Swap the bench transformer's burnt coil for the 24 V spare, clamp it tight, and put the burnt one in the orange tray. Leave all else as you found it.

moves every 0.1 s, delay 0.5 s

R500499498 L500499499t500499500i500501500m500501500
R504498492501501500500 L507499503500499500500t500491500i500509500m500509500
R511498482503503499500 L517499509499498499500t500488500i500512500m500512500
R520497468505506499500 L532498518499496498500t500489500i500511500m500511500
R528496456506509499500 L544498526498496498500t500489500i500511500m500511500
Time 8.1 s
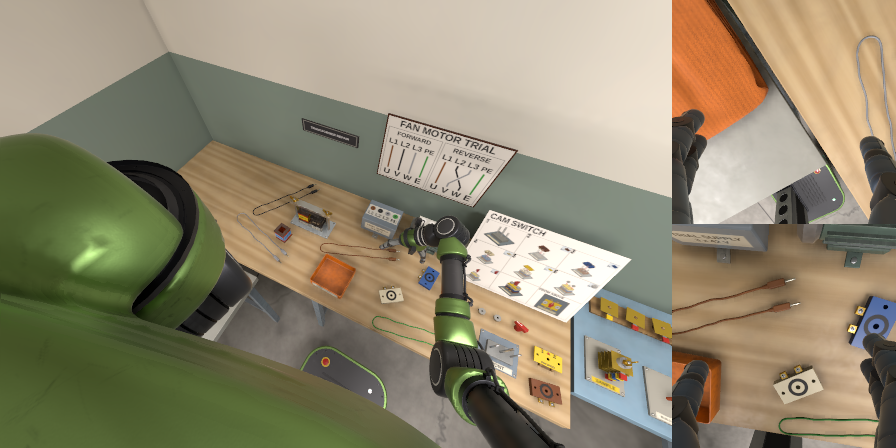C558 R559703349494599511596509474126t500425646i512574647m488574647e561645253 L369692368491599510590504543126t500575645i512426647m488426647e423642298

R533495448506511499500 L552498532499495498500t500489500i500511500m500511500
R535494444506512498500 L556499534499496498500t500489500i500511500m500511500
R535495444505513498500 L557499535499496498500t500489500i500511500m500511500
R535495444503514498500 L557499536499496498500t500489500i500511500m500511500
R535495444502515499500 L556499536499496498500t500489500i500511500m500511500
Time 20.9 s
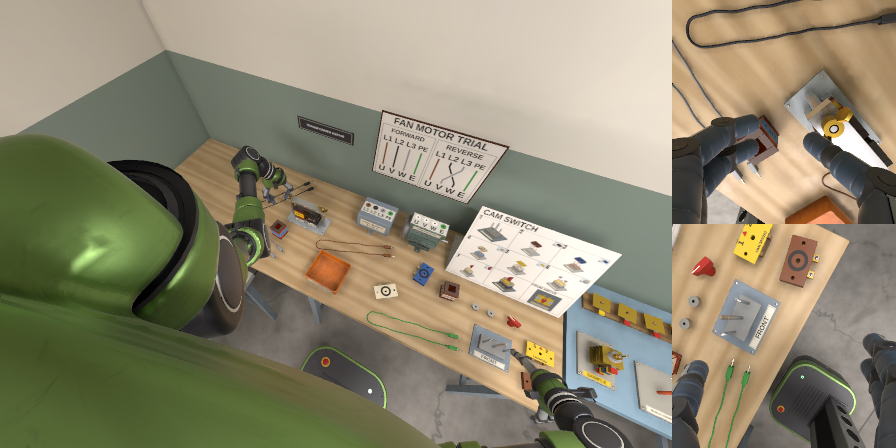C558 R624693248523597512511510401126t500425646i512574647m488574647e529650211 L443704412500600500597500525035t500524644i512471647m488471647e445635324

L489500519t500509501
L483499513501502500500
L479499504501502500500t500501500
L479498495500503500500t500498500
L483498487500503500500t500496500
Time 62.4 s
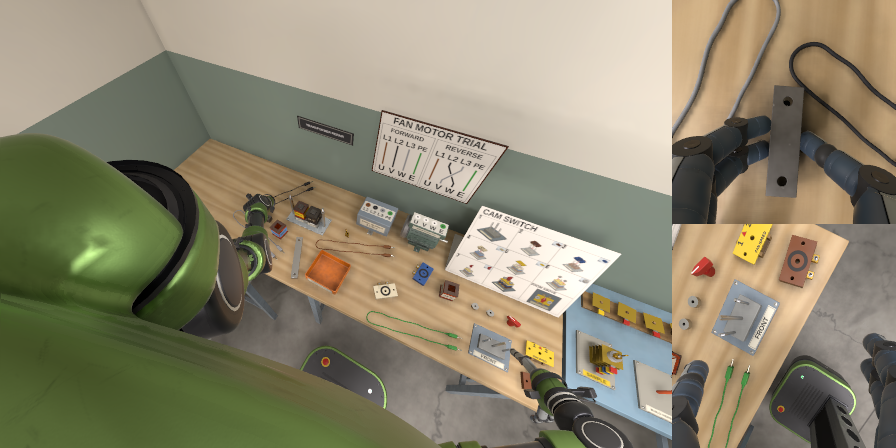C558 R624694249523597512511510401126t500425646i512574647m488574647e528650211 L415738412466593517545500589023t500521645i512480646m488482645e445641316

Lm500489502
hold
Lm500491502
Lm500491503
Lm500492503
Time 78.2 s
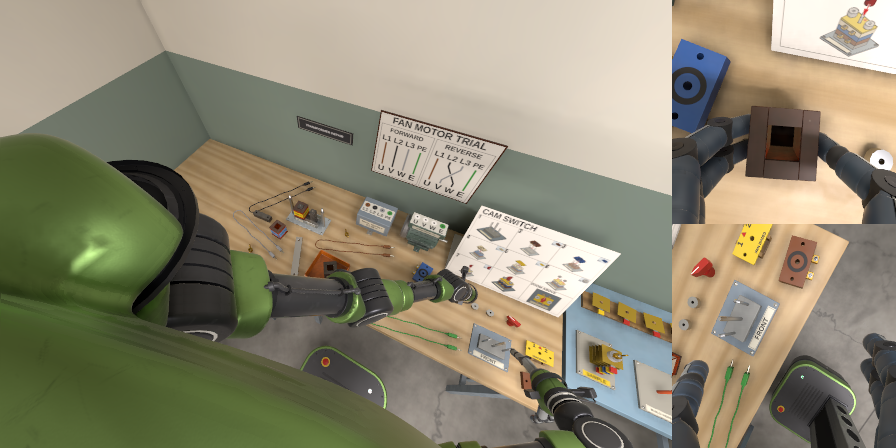C558 R623694249523597512511510401126t500425646i512574647m488574647e527650211 L606731324513593535593500464044t500530644i512469646m488469646e512632288

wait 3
L497487501500497499500
L492477503500494499500
L481467510500489499500
L470463517500485500500
L459460524500483500500
L454461528500483500500
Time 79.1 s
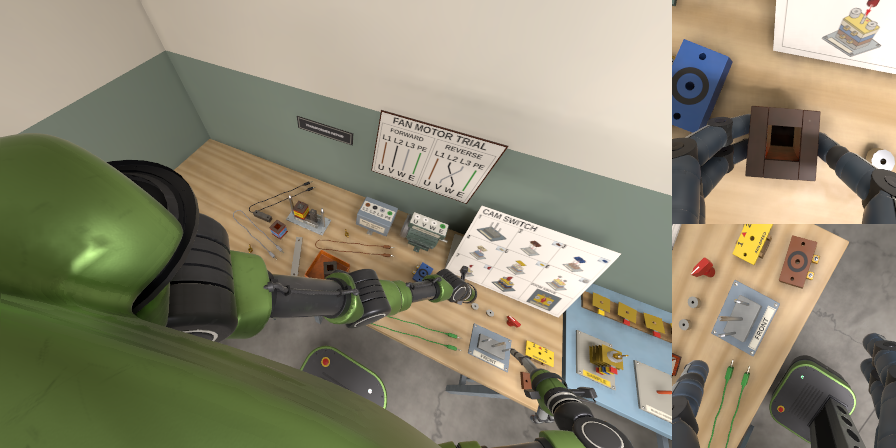C558 R623694249523597512511510401126t500425646i512574647m488574647e527650211 L605731324513593535593500464044t500530644i512469646m488469646e511634287

L451464530501483500500
L449467531501484500500
L449468532501484500500
L448470532500485500500
L448471532500485500500
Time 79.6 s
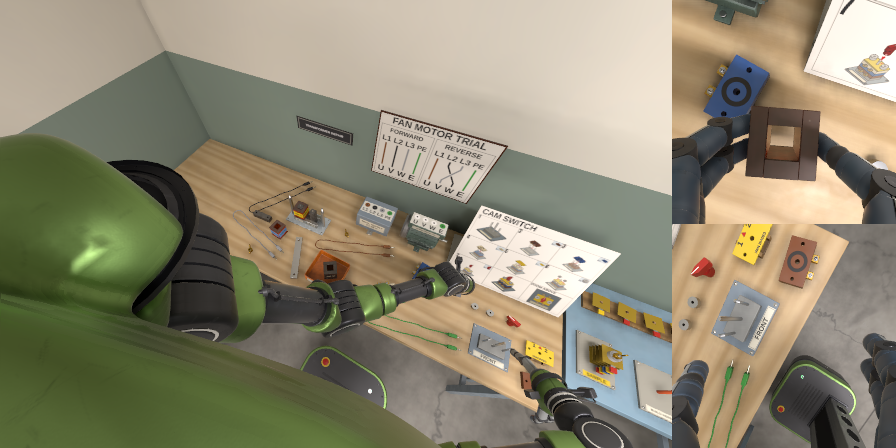C558 R623694249523597512511510401126t500425646i512574647m488574647e527650211 L595717330507593536598500482044t500530644i512469646m488469646e493645284

L447473533500485501500
L447474533501485501500
L447475533501485501500
L447475533501485500500
L446476533500485500500
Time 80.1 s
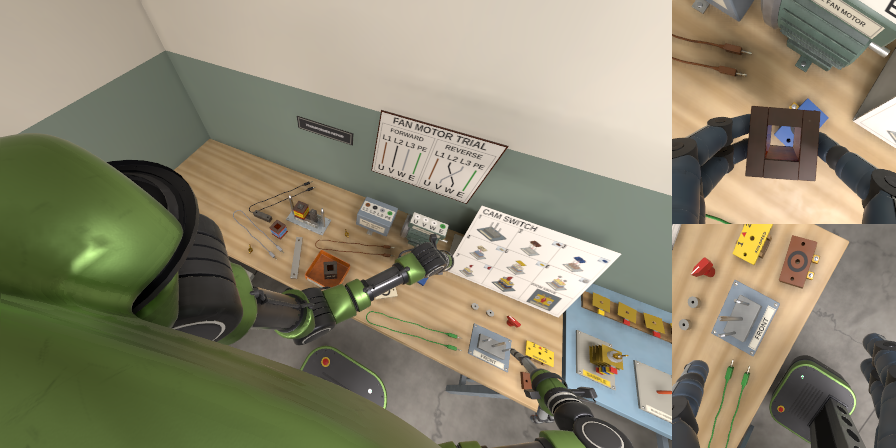C558 R623694249523597512511510401126t500425646i512574647m488574647e528650211 L575705342499593537600499504044t500530644i512469646m488469646e481649282

L446476533500485500500
L445477533500486501500
L446478533501486501500
L445480533501485501500
L445481533501485500500
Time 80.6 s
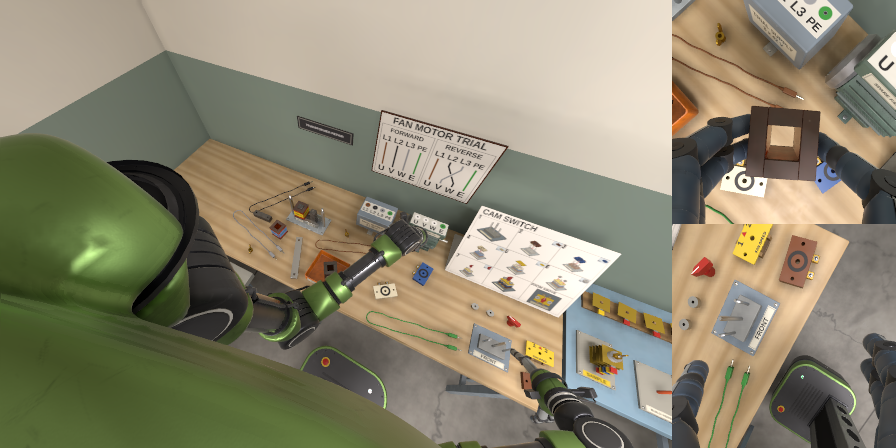C558 R624694249523597512511510401126t500425646i512574647m488574647e528650211 L550694358490593536596500528044t500530644i512469646m488469646e470652281

L445481533500485500500
L445482534500485500500
L445484534500484501500
L445486534501484501500
L444487534501483501500
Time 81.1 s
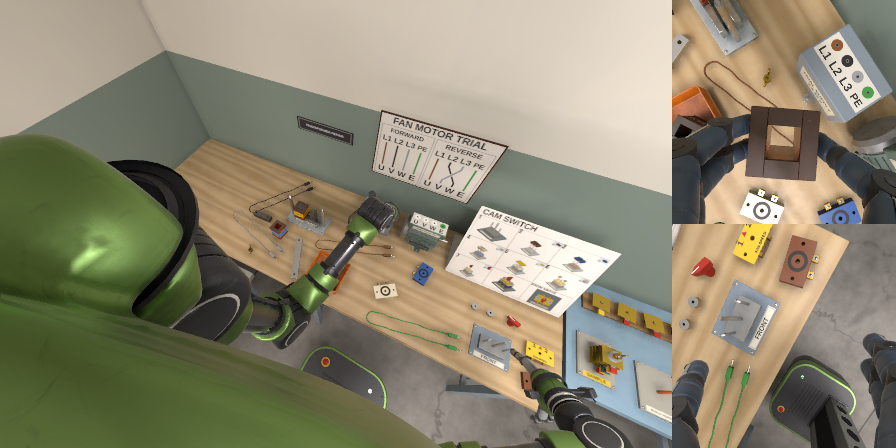C558 R624694249523597512511510401126t500425646i512574647m488574647e528650211 L527685373482593533588500548044t500530644i512469646m488469646e466652282

L444491534500483500500
L444494535500482500500
L445502533500481500500
L449509531501481501500
L460521523501483501500
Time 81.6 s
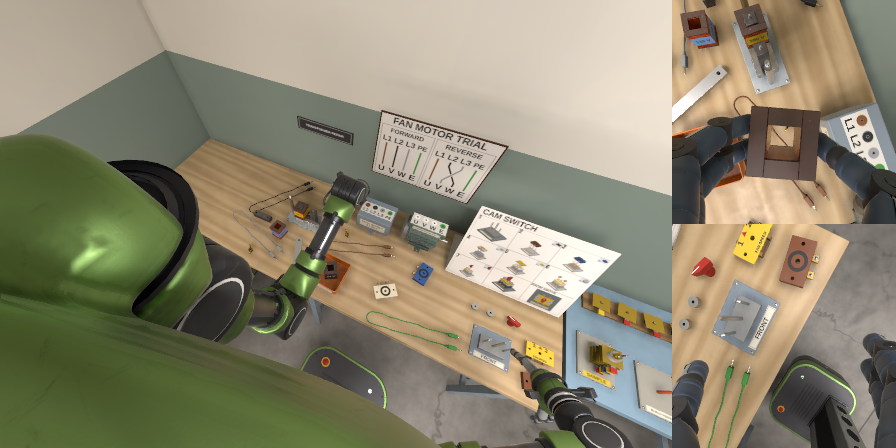C558 R624694249523597512511510401126t500425646i512574647m488574647e528650211 L503679388475593527574500567044t500530644i512469646m488469646e465651287

L474530515501486501500
L488538506
L497540501501496500500
L501540498
L501537498
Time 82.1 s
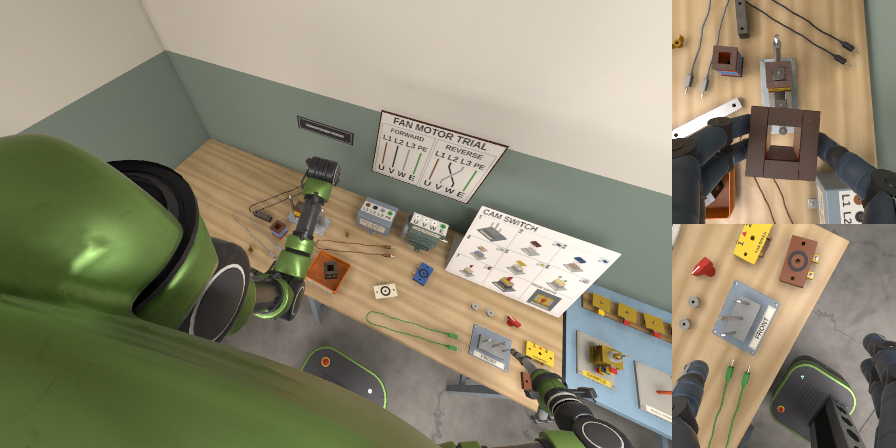C558 R624693248523597512512510401126t500425646i512574647m488574647e528650211 L479680403469593519553500585044t500530644i512469646m488469646e464649297

L501530498500500500500
L500523499
L501512499
hold
hold
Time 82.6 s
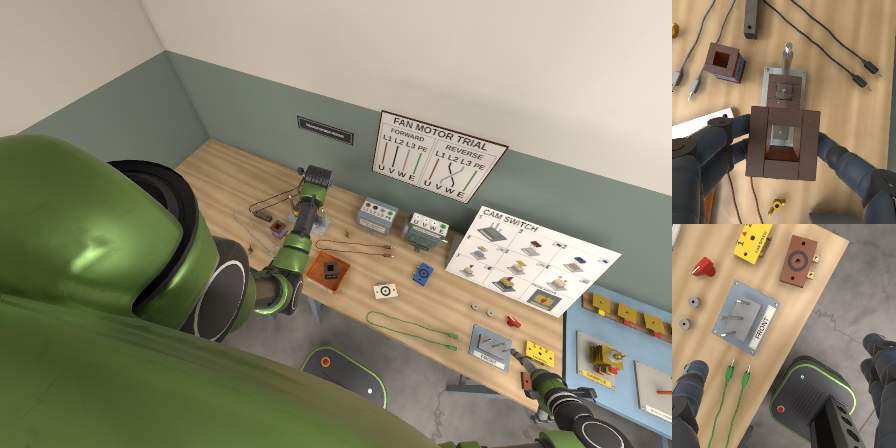C558 R624693248523597512511510401126t500425646i512574647m488574647e528650211 L474697406467593516544500590044t500530644i512469646m488469646e463649297

L500497498
hold
hold
hold
hold
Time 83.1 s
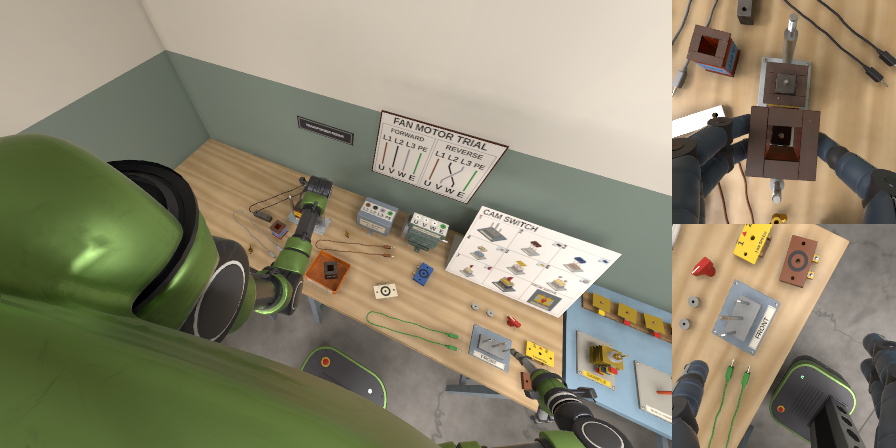C558 R624693248523597512511510401126t500425646i512574647m488574647e528650211 L474706406467593516544500590044t500530644i512469646m488469646e464649297

L501498498
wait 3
L501500499499501501500
L501503499
L501505499499501501500
L501505498
L501505498
L500505498
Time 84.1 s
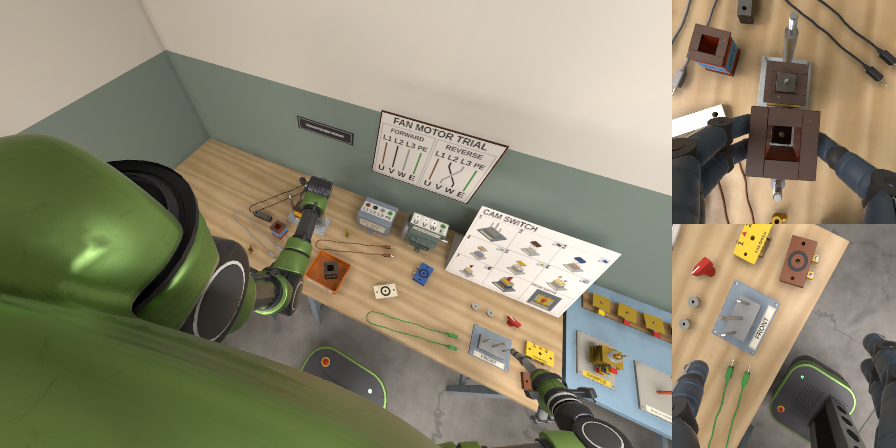C558 R624693248523597512511510401126t500425646i512574647m488574647e528650211 L475706405467593516544500590044t500530644i512469646m488469646e464649297

hold
L500500499
hold
hold
hold
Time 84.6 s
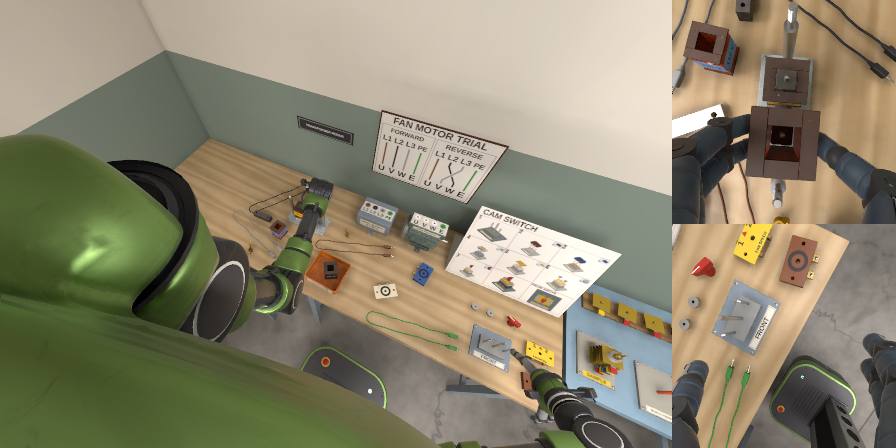C558 R624693248523597512511510401126t500425646i512574647m488574647e528650211 L475709405466593515545502589044t500530644i512469646m488469646e464649297

L500507498
L500517498
L500525498
L500526499500500500500
L500523499
L500518499
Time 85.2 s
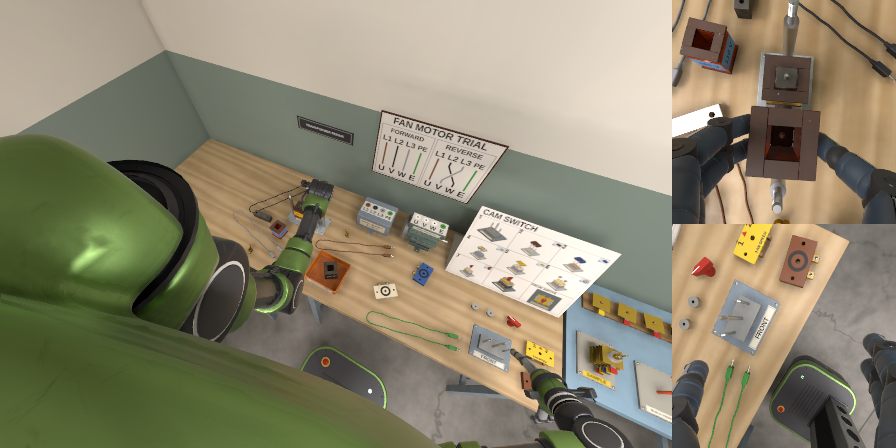C558 R624693248523597512511510401126t500425646i512574647m488574647e528650211 L475710405466593516545502589044t500530644i512469646m488469646e464649297

L500510499
L500504499t500485497i500513497m500513497
Lt500495499i500505499m500505499
Lt500501500i500499500m500499500
Lt500502500i500498500m500498500
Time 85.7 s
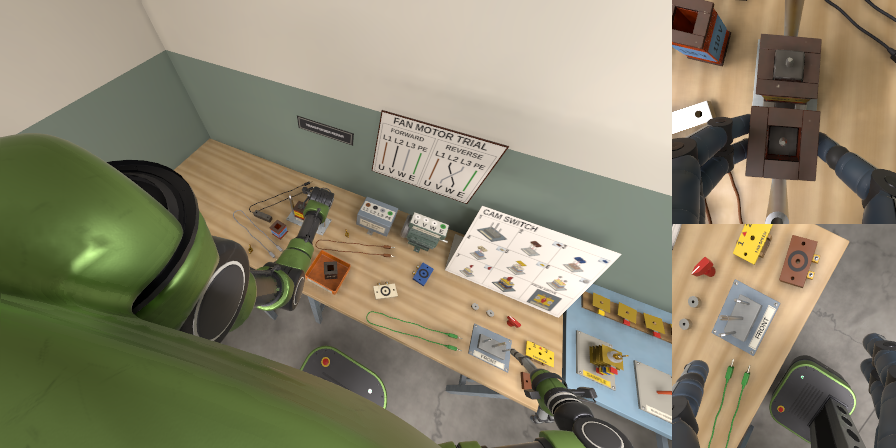C558 R624693248523597512511510401126t500425646i512574647m488574647e528650211 L475721405466593515545502589044t500530644i512469646m488469646e464648299

Lt500503500i500497500m500497500
Lt500504500i500496500m500496500
Lt500507500i500494500m500494500
Li500496500
Lt500504501m500497500
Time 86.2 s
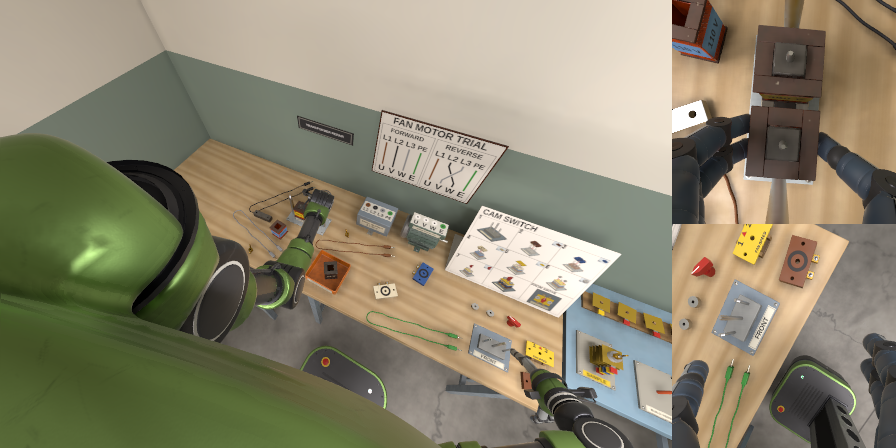C558 R624694249523597512511510401126t500425646i512574647m488574647e528650211 L475723406466593515545502589048t500532645i512467647m488467647e465648300

hold
hold
hold
L500489499t500502500i500497500m500498500
L499476499t500496500i500504500m500504500
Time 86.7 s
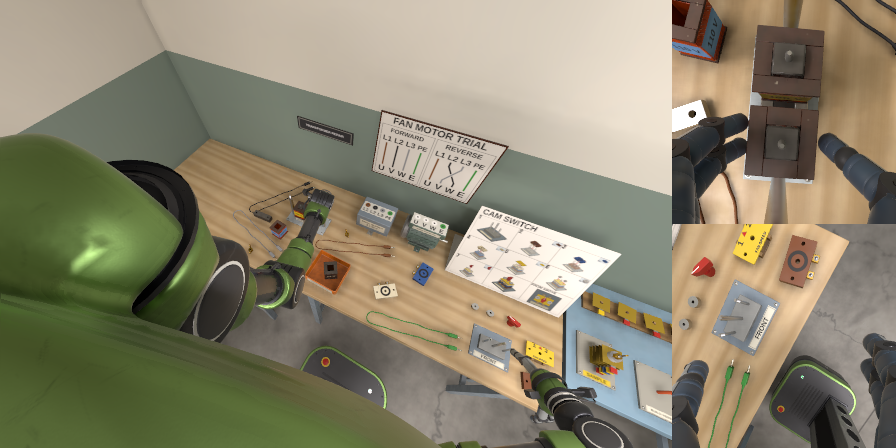C558 R624694249523597512511510401126t500425646i512574647m488574647e528650211 L475723406466593515545502589061t500540646i512462647m488461647e465648300

L496462499t500488500i500512500m500512500
L490454500i500512500
L478452501t500497500i500502500m500502500
L465453503t500489497i500508498m500508498
L453462504t500496499i500503499m500503499
L445472505500500500500t500489497i500509498m500509498
L439485506t500502501i500500501m500500501
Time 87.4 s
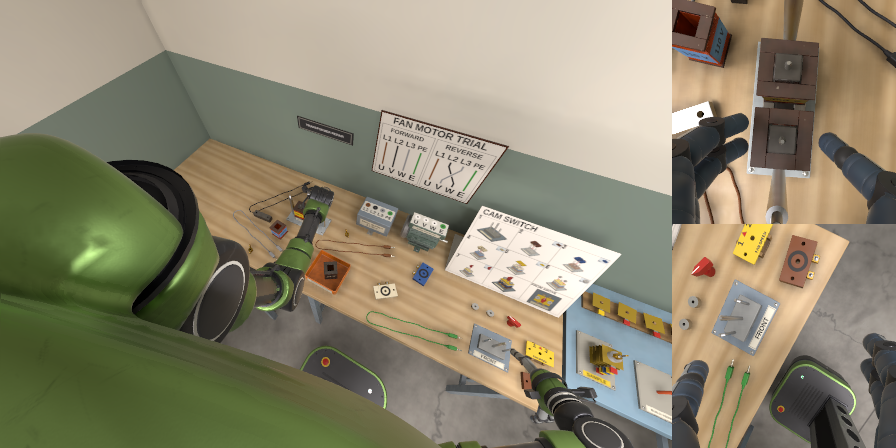C558 R624694249523597512511510401126t500425646i512574647m488574647e528650211 L474714405466593516545502589049t500534646i512467647m488467647e464649298

L437494506501501500500
L437504506t500505502
L439513506
L442522505
L446530505
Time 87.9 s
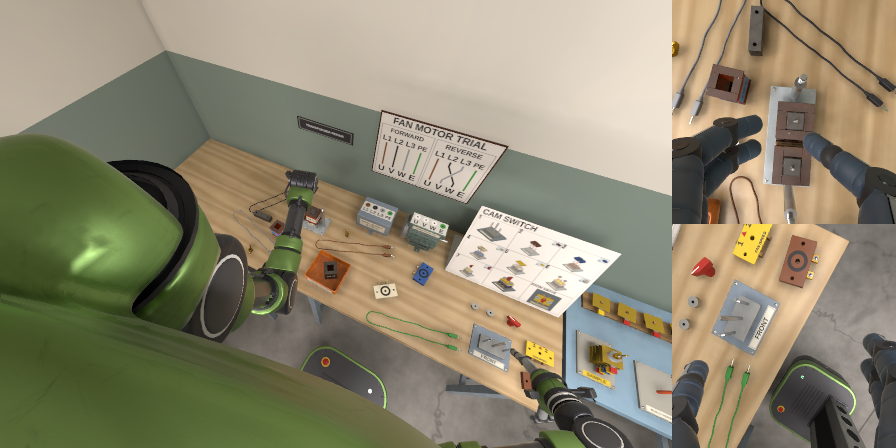C558 R624694249523597512511510401126t500425646i512574647m488574647e528650211 L457698407466593516545501589030t500523644i512476645m488476645e459649297

L452539504
L459546503501500500500
L470550502
L479551501
L488542500
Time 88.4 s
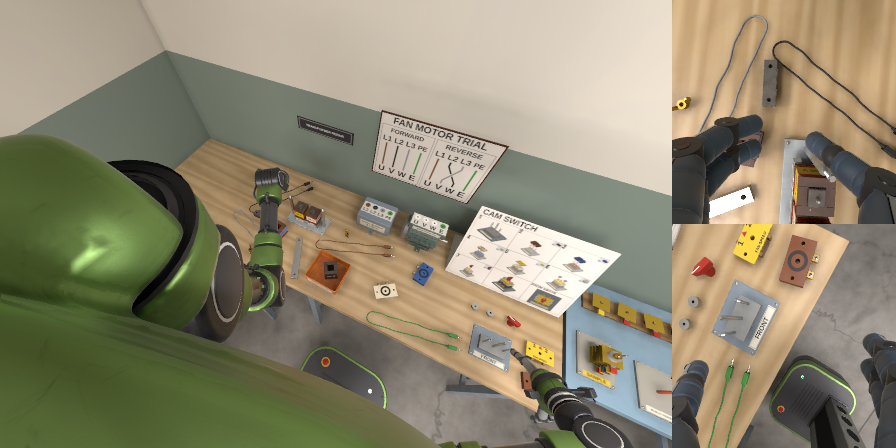C558 R624693249523597512512510401126t500425646i512574647m488574647e528650211 L431702411467593516546501589036t500527646i512474646m488474647e452648300

L494531499
L498517498
L500507498
hold
hold
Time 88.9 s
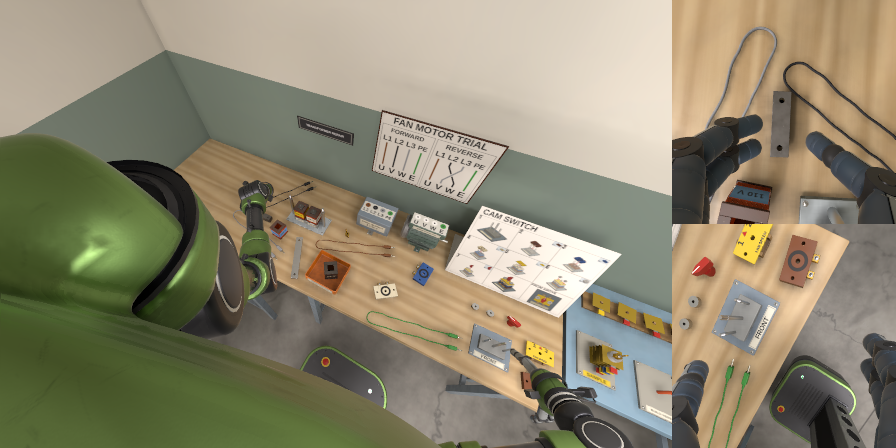C558 R624693249523597512512510401126t500425646i512574647m488574647e528650211 L416723412467593517546500589037t500527646i512474647m488474647e447645308

hold
hold
hold
L501499500
hold
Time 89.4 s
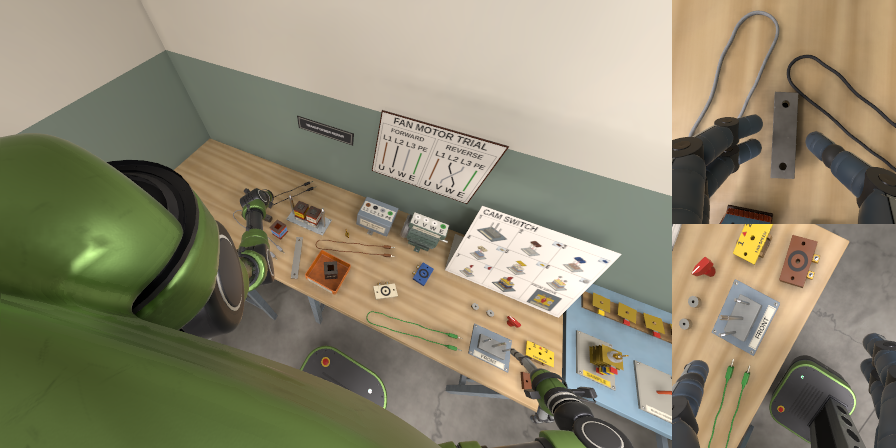C558 R624693249523597512511510401126t500425646i512574647m488574647e528650211 L415729412467593517546500589037t500527646i512474647m488474647e446644310

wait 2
L500506499500498500500
L499514500500497500500
L499519500500497500500
L499518500
L500511499
hold
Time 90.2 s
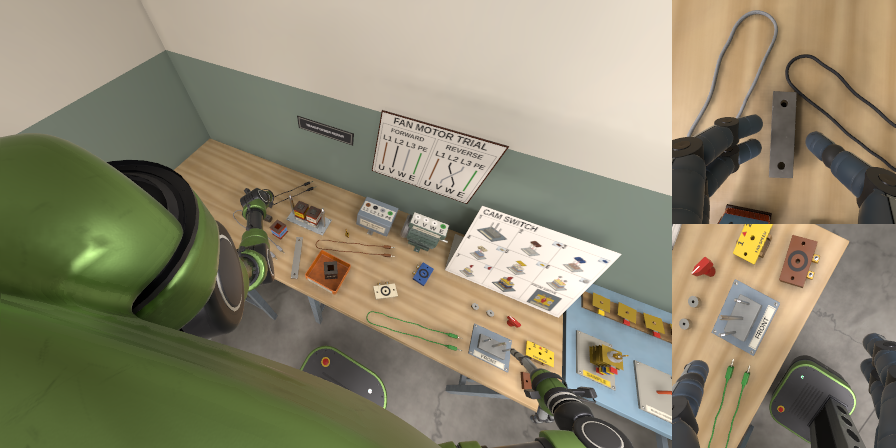C558 R624693249523597512511510401126t500425646i512574647m488574647e528650211 L415730412467593517545500589037t500527646i512474647m488474647e446643310

hold
Lt500495500i500504500m500504500
Lt500489500i500511500m500511500
Lt500494498i500504499m500505499
Lt500497500i500502500m500502500
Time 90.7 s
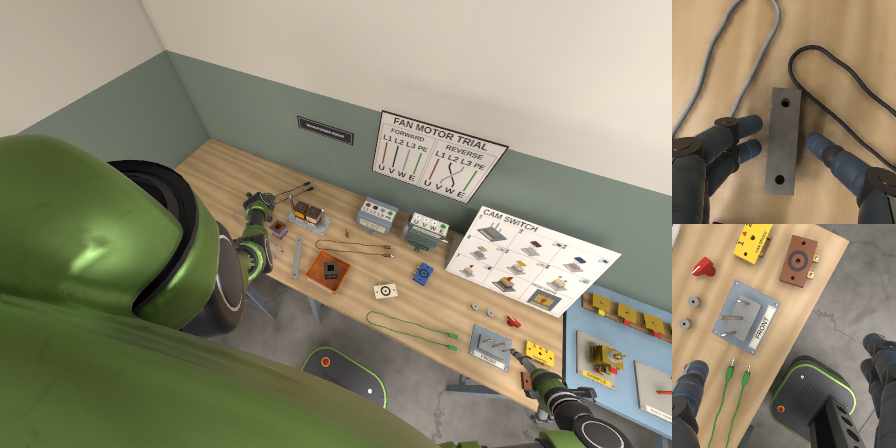C558 R624693248523597512512510401126t500425646i512574647m488574647e528650211 L415737412466593516543500590037t500527646i512474647m488474647e445641315

Lt500498500i500501500m500501500
Lt500489497i500509498m500509498
Lt500481492i500515495m500515495
Lt500478489i500518493m500518493
Lt500479490
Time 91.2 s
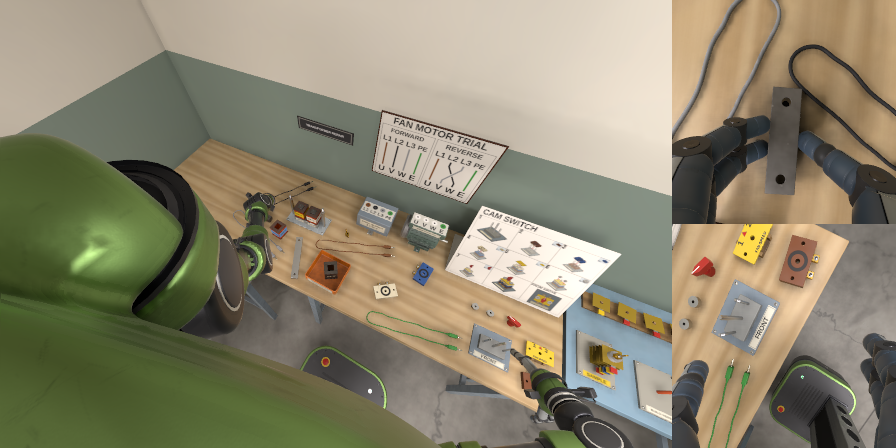C558 R624693249523597512511510401126t500425646i512574647m488574647e528650211 L415736413466593516543500590024t500520645i512479646m488480646e445641315

Lt500480491m500518493
Li500518493
hold
hold
hold
hold
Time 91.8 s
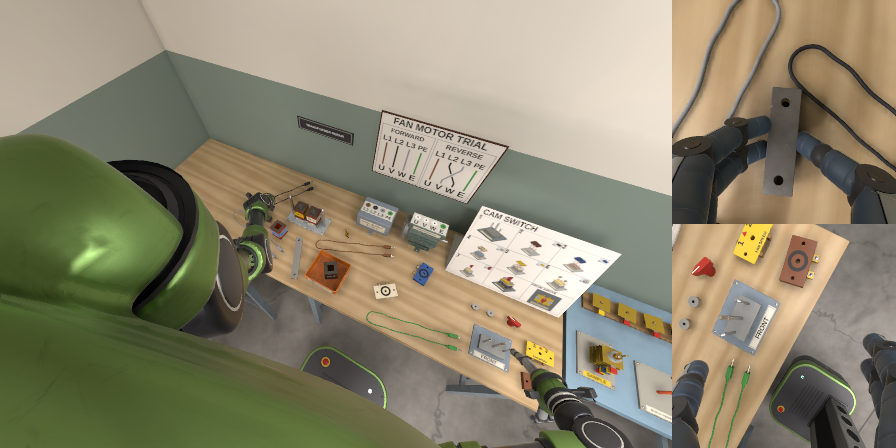C558 R624693248523597512511510401126t500425646i512574647m488574647e528650211 L415737413466593516543500590018t500517644i512481646m488482646e445641315

L500498498
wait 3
L500487499
L501474499
L506458499
L514449497
L525445496500500501500
L534446496499500501500
L541449496
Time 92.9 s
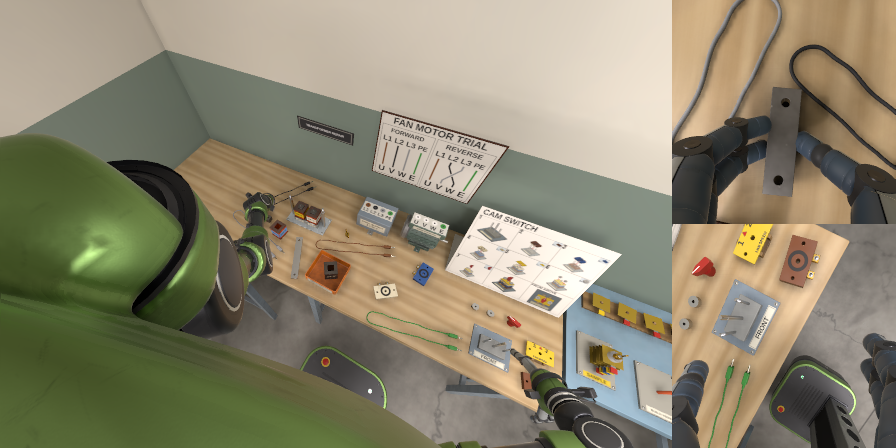C558 R624693248523597512511510401126t500425646i512574647m488574647e528650211 L415734412466593516543500590018t500517644i512481646m488481646e446642313

L545452496
L548456496499500501500
L551460495
L553464495
L556469495498500500500
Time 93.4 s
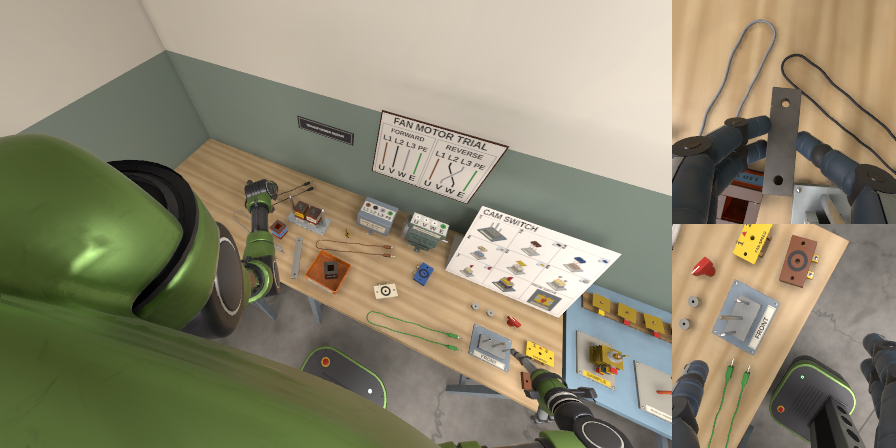C558 R624693249523597512511510401126t500425646i512574647m488574647e528650211 L424714412466593516543501590018t500517644i512481646m488482646e450647304

L557477495
L557487495498501500500
L549503496
L539518496499501501500
L524531497
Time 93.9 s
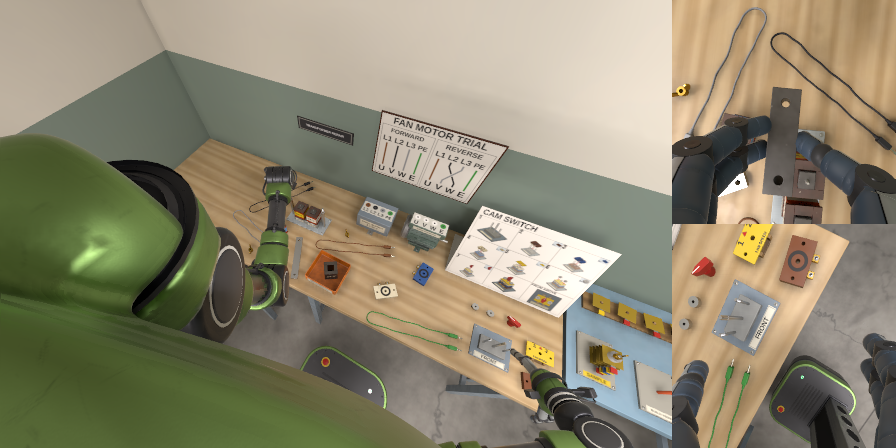C558 R624693248523597512511510401126t500425646i512574647m488574647e528650211 L445697410465592515543502590018t500517644i512481646m488482646e456648300

L513537498
L504534498
L501526499
L500514499
hold
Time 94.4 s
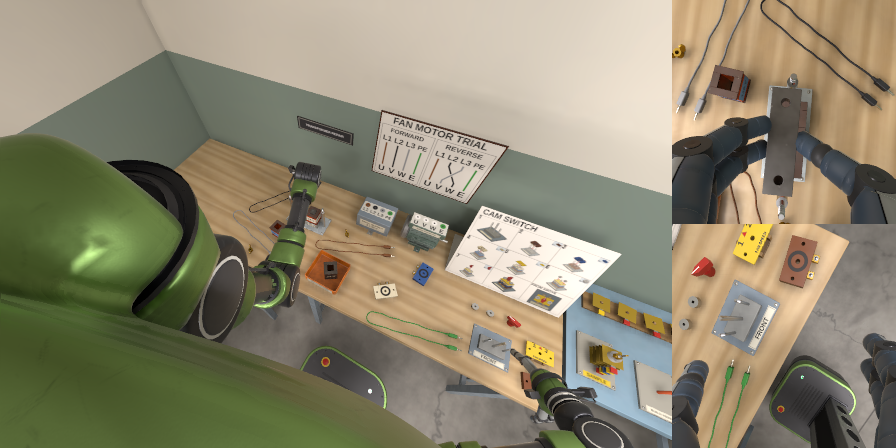C558 R624694248523597512511510401126t500425646i512574647m488574647e528650211 L467699409464592512544505590018t500517644i512481646m488482646e463648301

hold
L500498498
Lt500481492m500519492
hold
hold
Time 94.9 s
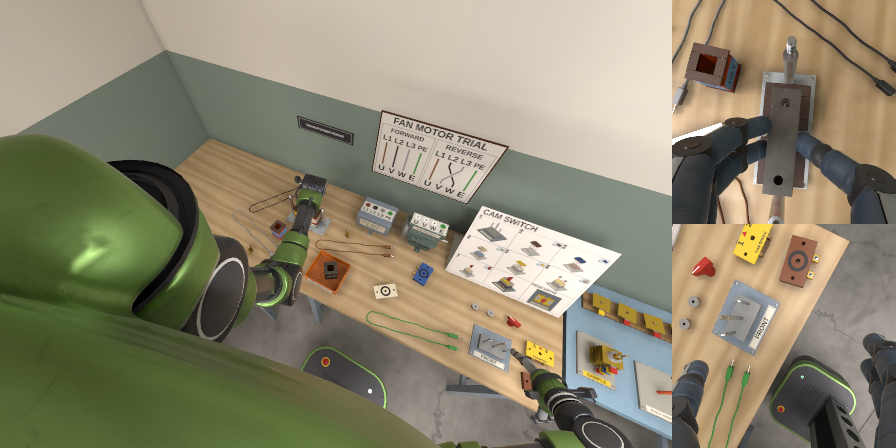C558 R624693248523597512511510401126t500425646i512574647m488574647e528650211 L468710409464592512544505590018t500517644i512481646m488482646e463648301

L500499499
L500500500500499499500
L500502500
L500503500
L500504499
L500504499
L500505498
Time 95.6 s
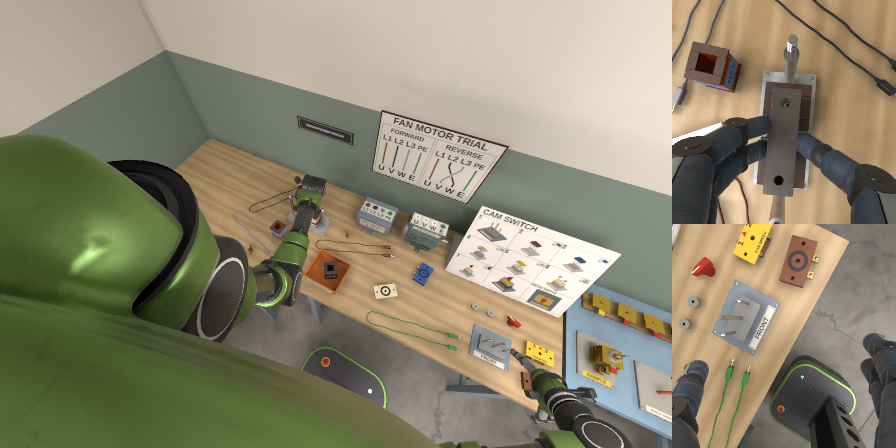C558 R624693248523597512511510401126t500425646i512574647m488574647e528650211 L468710409464593512544505590018t500517644i512481646m488482646e463648301

L500505498
L500504498
hold
hold
hold
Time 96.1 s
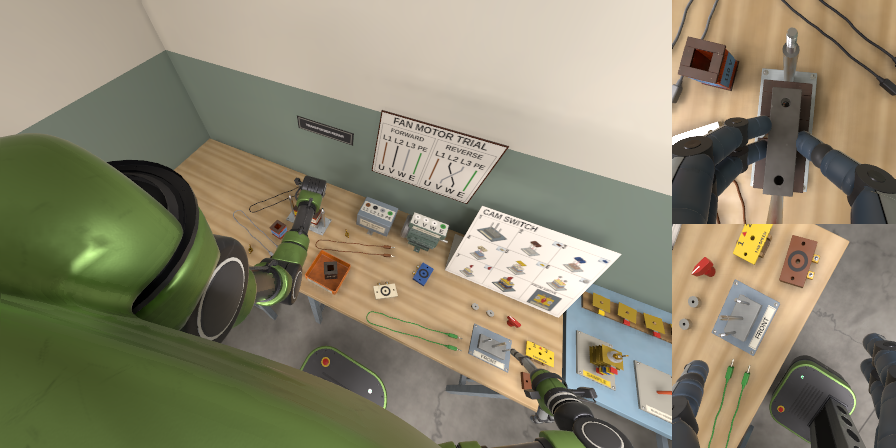C558 R624693248523597512511510401126t500425646i512574647m488574647e528650211 L468712409465593512543505590018t500517644i512481646m488482646e463647302

L500500499t500490497i500510497m500510497
Lt500499500i500501500m500501500
Lt500502500i500499500m500499500
Lt500503500i500497500m500497500
Lt500503500i500497500m500497500
Lt500507500i500494500m500494500
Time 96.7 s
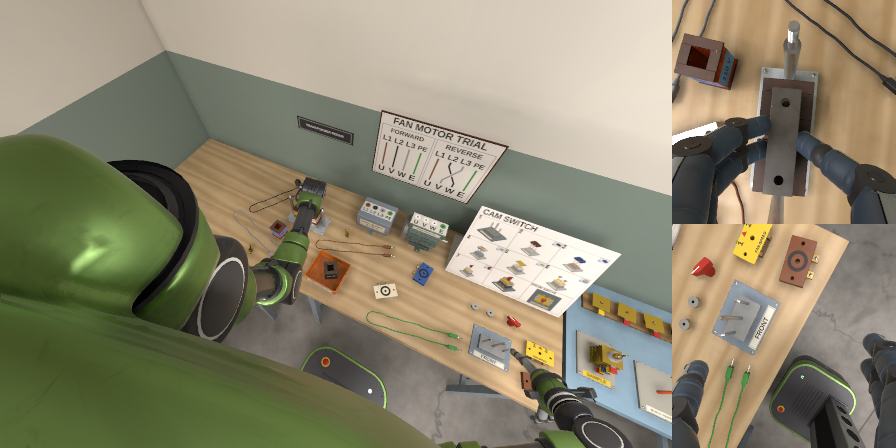C558 R624694249523597512511510401126t500425646i512574647m488574647e528650211 L468714409465593512543505590021t500518645i512480647m488480647e463647303

hold
L500499499t500506501
hold
hold
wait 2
L500493499500501500500t500502500i500498500m500498500
